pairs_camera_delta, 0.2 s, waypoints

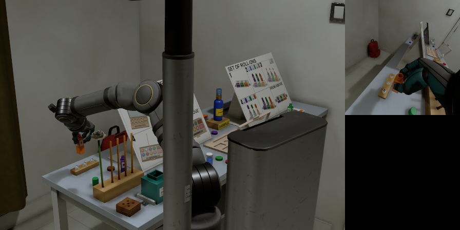R -315 85 1501, -36 70 61, 69 -24 68, 16, tips 12 24 104, 18 51 106, 3 53 105. Base. Camera 739, 0 -94 -34

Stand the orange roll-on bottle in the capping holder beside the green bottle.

position x=+18 y=-65 z=-15 rotation rx=+0.5 ry=-22.4 rz=-7.9 grip=-15 thumb thumb_x=+3 thumb_y=+17 thumb_z=-5 index index_x=-2 index_y=-11 index_z=-4 middle middle_x=+0 middle_y=-4 middle_z=-2 | base forward=+0 left=+0 turn_left=+0.0
